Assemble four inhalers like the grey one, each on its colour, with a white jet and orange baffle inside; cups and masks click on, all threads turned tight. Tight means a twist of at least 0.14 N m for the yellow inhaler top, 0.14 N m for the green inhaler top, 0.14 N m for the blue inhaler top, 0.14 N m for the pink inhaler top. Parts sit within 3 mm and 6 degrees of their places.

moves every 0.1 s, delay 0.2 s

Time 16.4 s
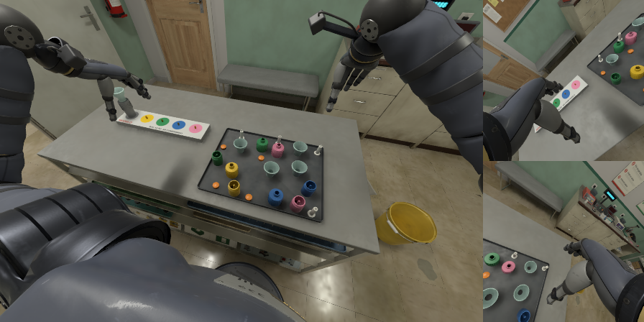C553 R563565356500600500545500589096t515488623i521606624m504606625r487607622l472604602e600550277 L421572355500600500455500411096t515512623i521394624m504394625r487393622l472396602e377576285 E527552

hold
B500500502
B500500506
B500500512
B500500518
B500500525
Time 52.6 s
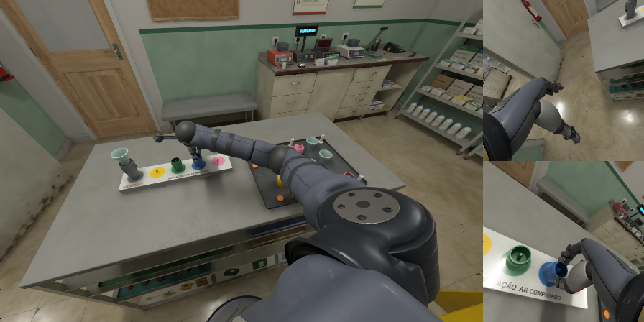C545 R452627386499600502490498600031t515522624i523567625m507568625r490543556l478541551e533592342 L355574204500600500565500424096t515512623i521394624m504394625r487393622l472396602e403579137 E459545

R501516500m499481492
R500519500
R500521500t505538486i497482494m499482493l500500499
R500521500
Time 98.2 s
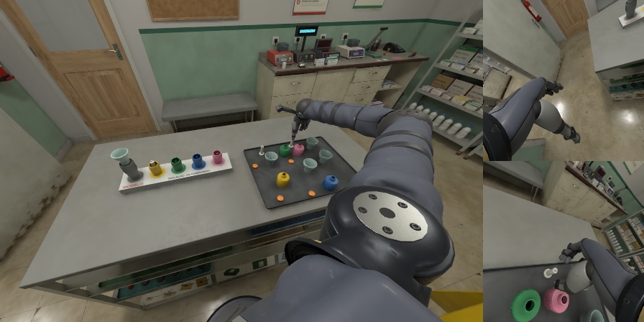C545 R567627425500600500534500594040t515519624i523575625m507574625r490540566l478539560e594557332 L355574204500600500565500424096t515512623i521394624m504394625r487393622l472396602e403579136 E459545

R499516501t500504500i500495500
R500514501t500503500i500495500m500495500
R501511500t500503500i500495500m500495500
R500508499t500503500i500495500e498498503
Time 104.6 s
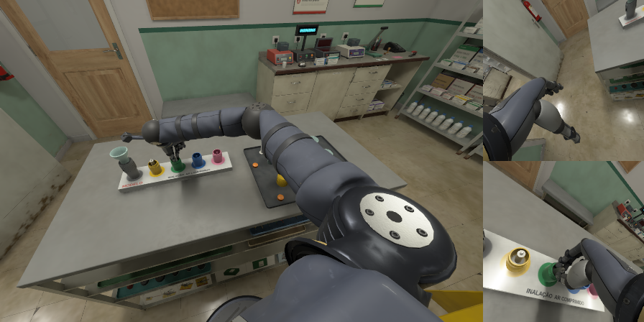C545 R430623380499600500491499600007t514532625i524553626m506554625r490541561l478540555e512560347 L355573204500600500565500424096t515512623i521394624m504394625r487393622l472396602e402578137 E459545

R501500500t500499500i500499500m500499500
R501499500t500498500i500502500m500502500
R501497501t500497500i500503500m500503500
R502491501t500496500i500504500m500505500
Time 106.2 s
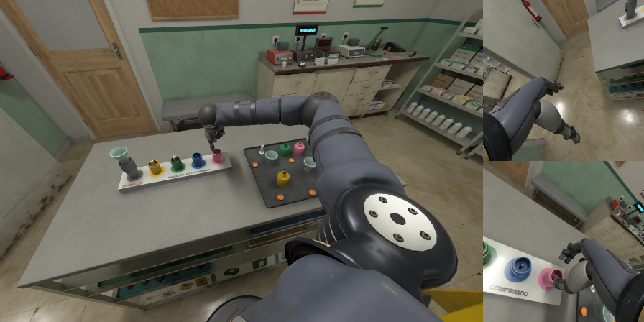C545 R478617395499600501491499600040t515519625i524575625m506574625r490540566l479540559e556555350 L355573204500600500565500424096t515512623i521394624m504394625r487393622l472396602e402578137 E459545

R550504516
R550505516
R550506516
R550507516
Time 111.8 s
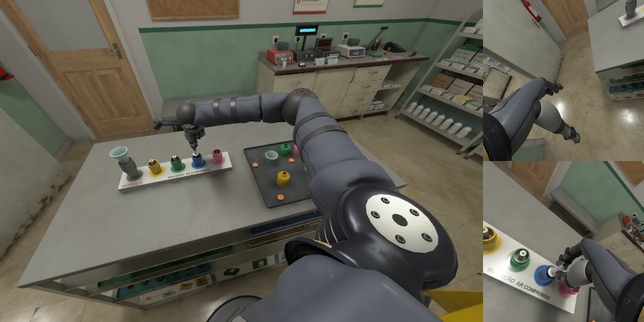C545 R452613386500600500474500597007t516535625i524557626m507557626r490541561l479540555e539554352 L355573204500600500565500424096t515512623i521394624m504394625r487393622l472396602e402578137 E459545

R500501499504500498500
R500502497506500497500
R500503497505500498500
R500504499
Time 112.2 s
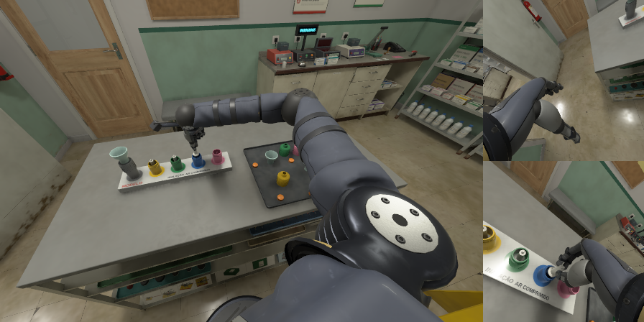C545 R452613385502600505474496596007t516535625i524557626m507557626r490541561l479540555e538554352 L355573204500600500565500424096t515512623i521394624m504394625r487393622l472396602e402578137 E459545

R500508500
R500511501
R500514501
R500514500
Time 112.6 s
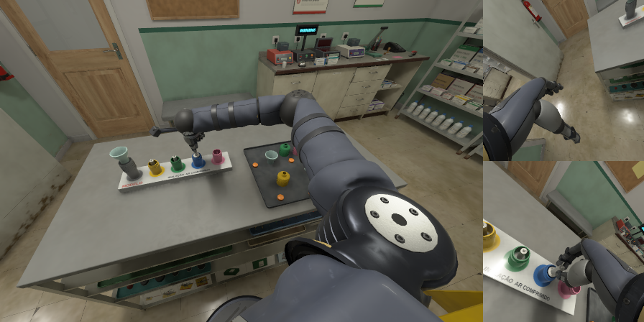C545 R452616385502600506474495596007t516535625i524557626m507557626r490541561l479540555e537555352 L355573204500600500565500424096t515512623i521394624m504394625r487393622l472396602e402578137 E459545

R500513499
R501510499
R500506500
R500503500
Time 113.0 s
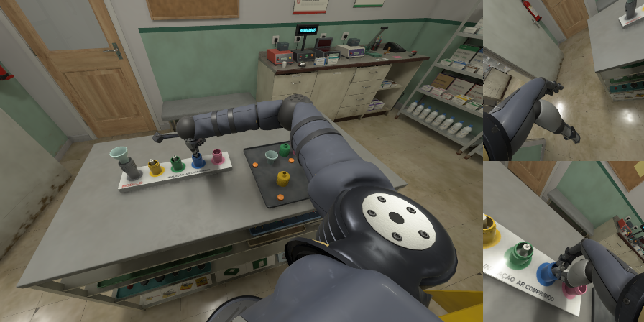C545 R452622385503600506474495596007t516535625i524557626m507557626r490541561l479540555e537558352 L355573204500600500565500424096t515512623i521394624m504394625r487393622l472396602e402578137 E459545

hold
hold
Rt501505499i499497499
Rt500502500i500499500m500499500
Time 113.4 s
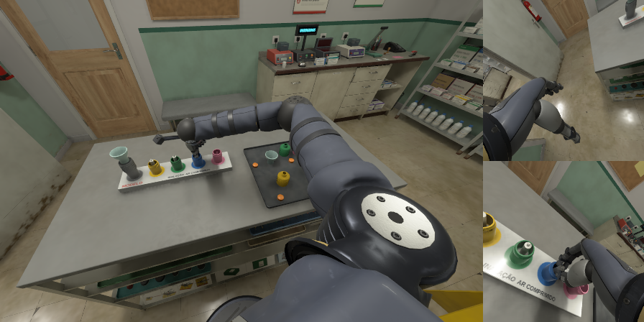C545 R452623385502600506474495596007t516535625i524557626m507557626r490541561l479540555e536558352 L355573204500600500565500424096t515512623i521394624m504394625r487393622l472396602e402578137 E459545

R500499500t500499500i500501500m500501500
R501497500t500498500i500502500m500502500
R503490500t500496500i500504500m500504500
R508482499t500496500i500505500m500505500
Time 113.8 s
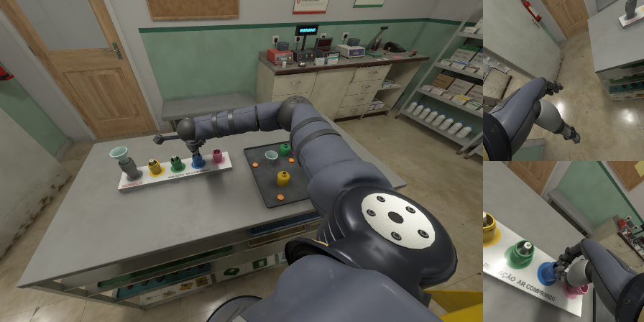C545 R452622385503600506474495596009t515534625i524558626m507558626r490541561l479540555e537558352 L355573204500600500565500424096t515512623i521394624m504394625r487393622l472396602e402578137 E459545

R522480497t500489500i500511500m500512500r500500502l500500502e524487501
R538484496t500487499i499513499m500514499
R549489495499499501500
R553493494r500500502l500500502
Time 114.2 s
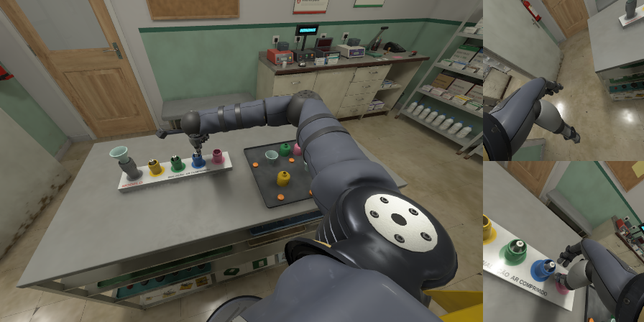C545 R461614384502600506474494596029t515525625i524569626m507569626r490541563l478540557e547553352 L355572204500600500565500424096t515512623i521394624m504394625r487393622l472396602e402578137 E459545

R554496494t500498500i500502500r500500502
R554498493m499500500r500500502
R553499493499500499500l500499501e552499479
R554499493r500499501e551499476
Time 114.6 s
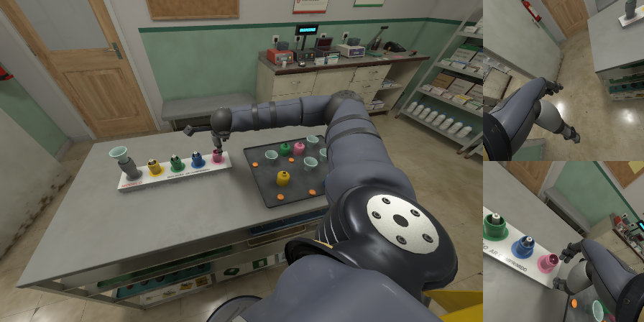C545 R483612381501600506473495596041t515519624i524574625m507575625r490541565l478540558e570554346 L355572204500600500565500424096t515512623i521394624m504394625r487393622l472396602e402578137 E459545

R554500494499499500500e550500472
R554501494l501500501
R554501493499500500500
R554502493499500500500
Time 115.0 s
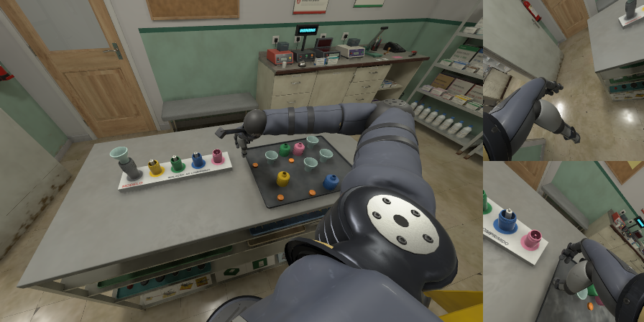C545 R507613378501600505472496596040t515519624i524574625m506574625r490540566l478539559e591554334 L355573204500600500565500424096t515512623i521394624m504394625r487393622l472396602e402578137 E459545

R554502493
R554502494499499500500
R554502494e531503451
R553503494499500500500e527504451
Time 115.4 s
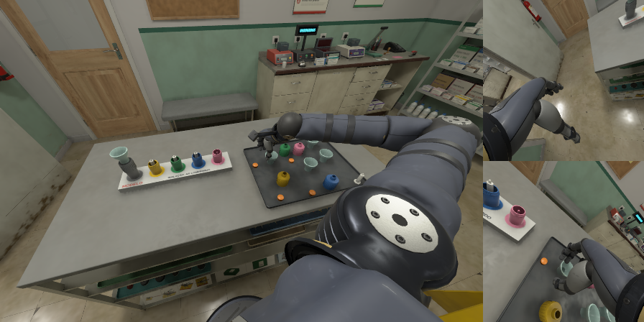C545 R530614375501600504472497596040t515519624i524574625m506574625r490540566l479539560e609555315 L355573204500600500565500424096t515512623i521394624m504394625r487393622l472396602e402578137 E459545

R553503493499500500500e522502452
R554504494e518499453
R554504494499500500500e514497456
R554504494e511495458
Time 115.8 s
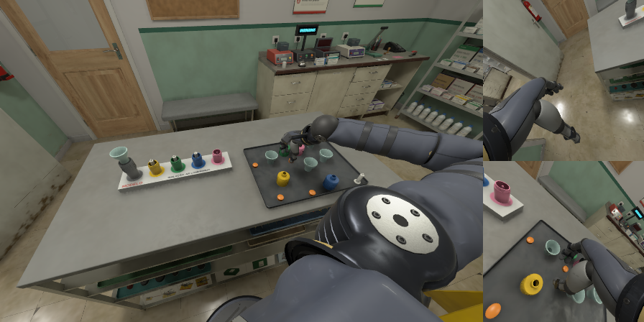C545 R553615372501600503472498596040t515519624i524574625m506574625r490540566l479539560e619555294 L355573204500600500565500424096t515512623i521394624m504394625r487393622l472396602e402578137 E459545

R554505493499499500500e508495463
R553505493
R553505494
R554505494e501497476
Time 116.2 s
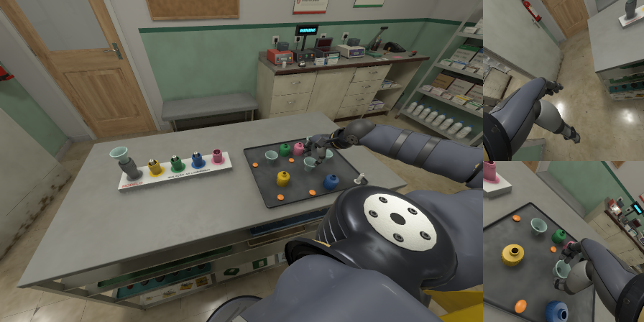C545 R576617369500600502471499596040t515519624i524574625m506574625r490540566l479539560e622553277 L355573204500600500565500424096t515512623i521394624m504394625r487393622l472396602e402578137 E459545

R554506494499499500500e500502479
R553507494e501507482
R553508494e500511484
R553508493e499516488
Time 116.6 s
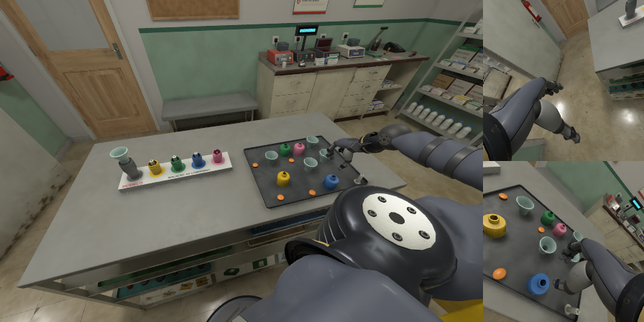C545 R599620367500600501470499595040t515519624i524574625m506574625r490540566l479539560e622554268 L355573204500600500565500424096t515512623i521394624m504394625r487393622l472396602e402578137 E459545

R549508494e499516493
R543510495499499500500e499514498
R531510496e499513500
R519508498
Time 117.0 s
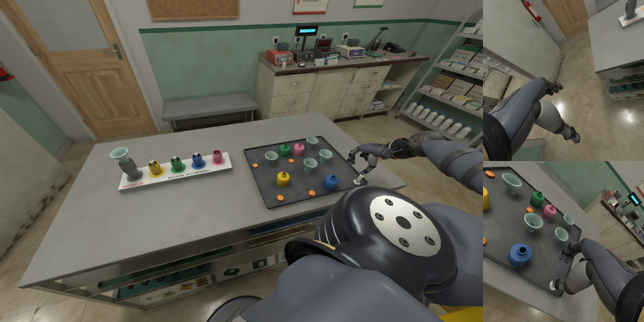C545 R622624364499600500470500595040t515519624i524574625m506574625r490540566l479539560e622560264 L355573204500600500565500424096t515512623i521394624m504394625r487393622l472396602e402578137 E459545

R509505499
hold
hold
hold
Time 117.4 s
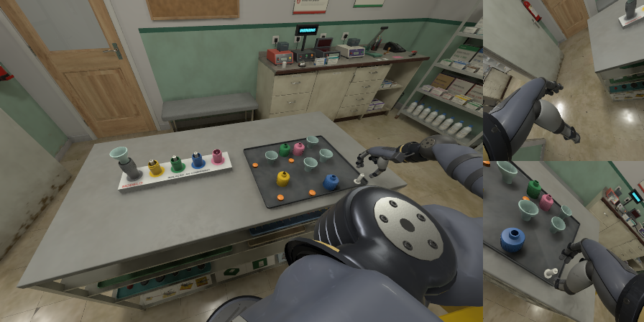C545 R625626363499600500469500595040t515519624i524574625m506574625r490540566l479539560e622563265 L355573204500600500565500424096t515512623i521394624m504394625r487393622l472396602e402578137 E459545

hold
R500507500t500505500i500496500m500495500
R501513500
R501515500i500496500m500495500
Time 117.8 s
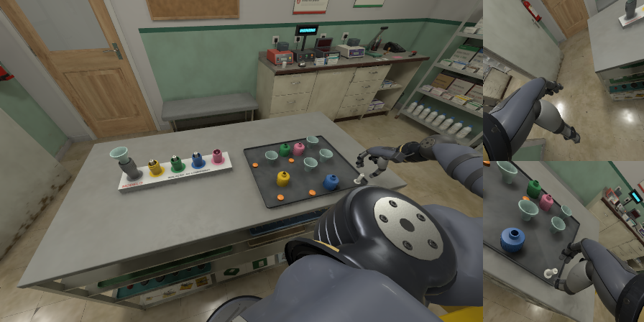C545 R625628363500600500469500595036t515521624i524573625m506572625r490540566l479539560e622563265 L355573204500600500565500424096t515512623i521394624m504394625r487393622l472396602e402578137 E459545

R500514500t500504500i500496500m500495500
R500511500i500496500m500495500
R500508500t499504500i500496500m500495500
R500505500t499504500i500496500m500495500
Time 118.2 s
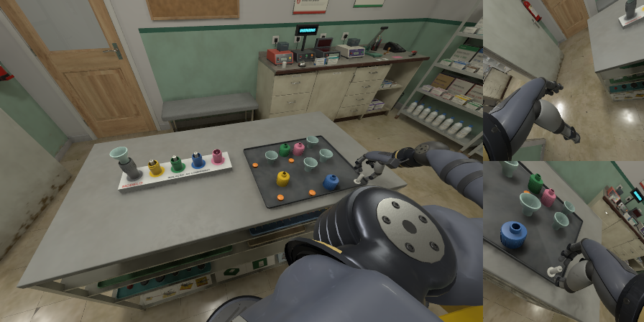C545 R625633363500600500469500595027t516525624i524568625m506567625r490540566l479539560e621566265 L355573204500600500565500424096t515512623i521394624m504394625r487393622l472396602e402578137 E459545

Rt500504500i500496500m500495500
Rt500504500i500496500m500495500
Rt500504500i500496500m500495500
Rt500504500i500496500m500495500
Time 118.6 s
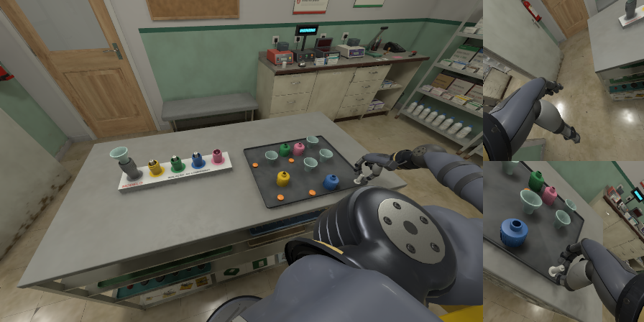C545 R625634363500600500469500595016t515530624i524563625m506560625r490540566l479539560e621567266 L355573204500600500565500424096t515512623i521394624m504394625r487393622l472396602e402578137 E459545

Rt500504500i500496500m500495500
Rt500504500i500496500m500495500
Rt500504500i500496500m500495500
R499498500t500499500i500495500m500499500
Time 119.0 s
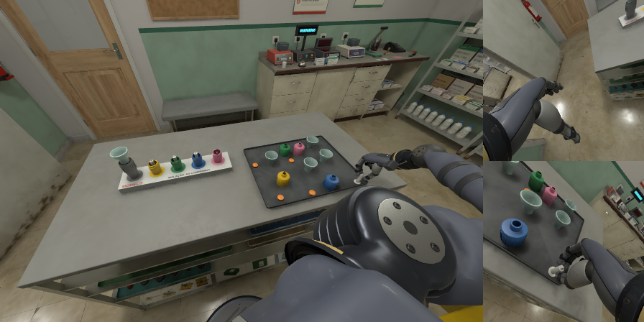C545 R625634363500600500469500595008t515534624i524559625m506555626r490540566l479539560e621567266 L355573204500600500565500424096t515512623i521394624m504394625r487393622l472396602e402578137 E459545

R493488501t500502499i500499500m500499499
R485477503500499500500t500506498i499499499m500498498r500501498l500500498
R470472505500497500500r500500497
R458474507500496500500m500497499l500500497
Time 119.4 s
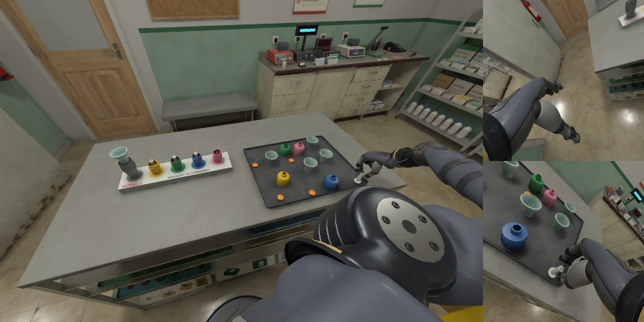C545 R622629364500600500469500595007t515533624i524557626m506554625r490540566l479540560e621564265 L355573204500600500565500424096t515512623i521394624m504394625r487393622l472396602e402578137 E459545

R451479509500496500500i500498499r500500497
R449483510500495500500l500500498
R448486510500495500500l500501498
R448488510500495500500e500492519
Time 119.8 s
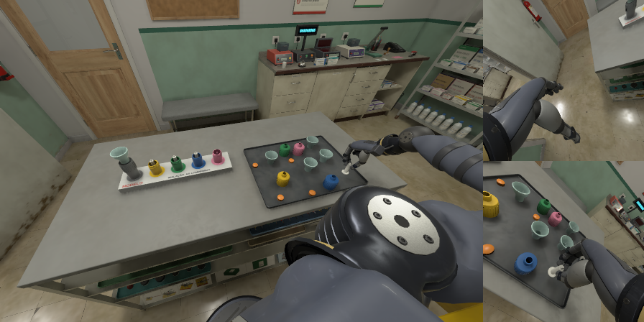C545 R603619367500600500463500593006t515535624i524558625m506554626r490540562l479540557e622556269 L355573204500600500565500424096t515512623i521394624m504394625r487393622l472396602e402578137 E459545

R447490509500495500500
R447491510500495501500r500501499
R447492510500495501500
R447493510500496501500
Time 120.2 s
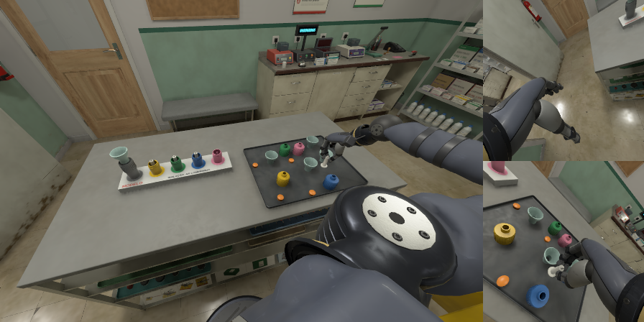C545 R580615372500600500456500590006t515535624i524558625m506554626r490540561l478541555e622552278 L355573204500600500565500424096t515512623i521394624m504394625r487393622l472396602e402578137 E459545

R447494509500496500500e493502534
R447494509500495500500
R447495510500495500500
R447496510500495500500
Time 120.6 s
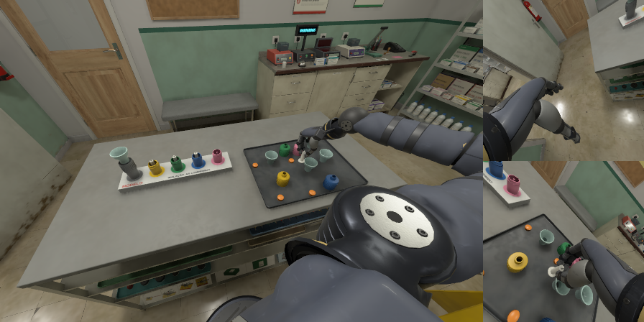C545 R557612376500600500450500587006t515535624i524558625m506554626r490541561l478541555e619552293 L355573204500600500565500424096t515512623i521394624m504394625r487393622l472396602e402578137 E459545

R446496510500495500500
R446497510500495501500
R447497510500495501500
R447498510501495500500
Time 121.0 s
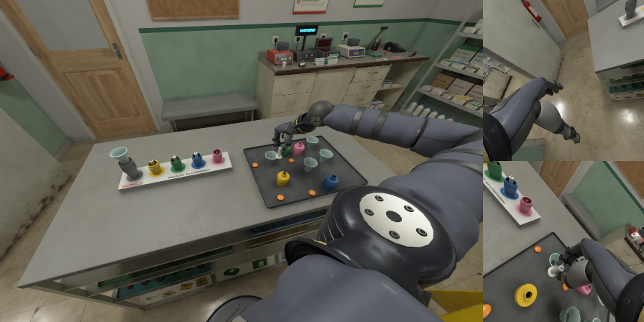C545 R531610381500600499443500582006t515535624i524558625m506554626r490541561l478541555e611553311 L355573204500600500565500424096t515512623i521394624m504394625r487393622l472396602e402578137 E459545

R446498509501495500500
R446499509500495500500
R447500510500496500500
R447500510501496500500
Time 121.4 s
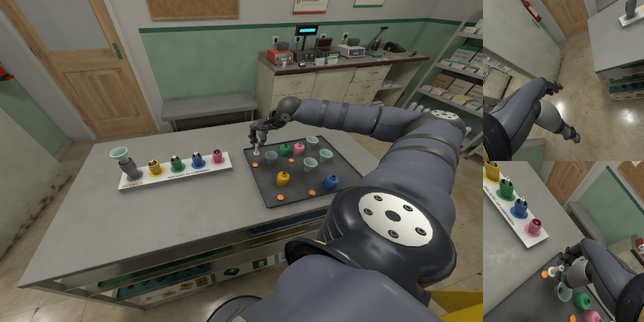C545 R511610384500600500438500578006t515535624i524558625m506554626r490541561l478541555e598554328 L355573204500600500565500424096t515512623i521394624m504394625r487393622l472396602e402578137 E459545

R447501510500495500500e459501531
R447502509500495500500
R450503509501496501500
R457505507501496501500
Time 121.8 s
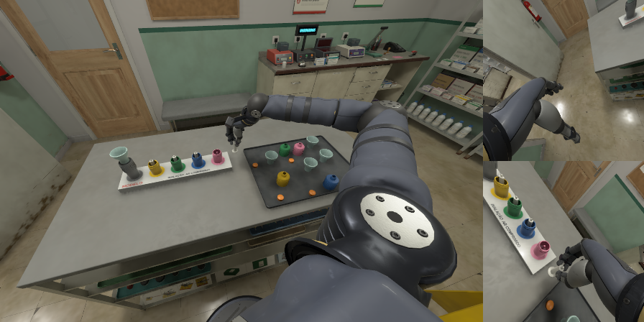C545 R488610389500600499433501574006t515535624i524558625m506554626r490541561l478541555e580555342 L355573204500600500565500424096t515512623i521394624m504394625r487393622l472396602e402578137 E459545

R470506505
R483506503500498500500
R492504502
R497501501
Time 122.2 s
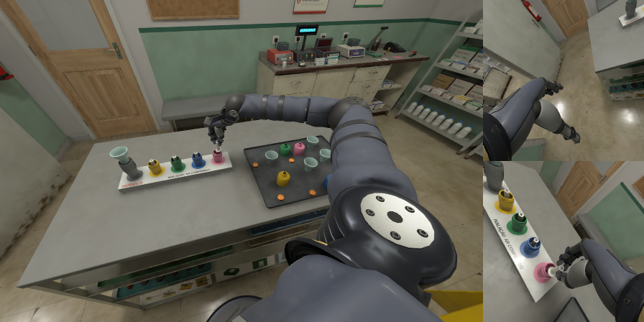C545 R474613391500600500429500571006t515535624i524558625m506554626r490541561l478541555e568557347 L355573204500600500565500424096t515512623i521394624m504394625r487393622l472396602e402578137 E459545

R499500500
hold
R500500500
hold
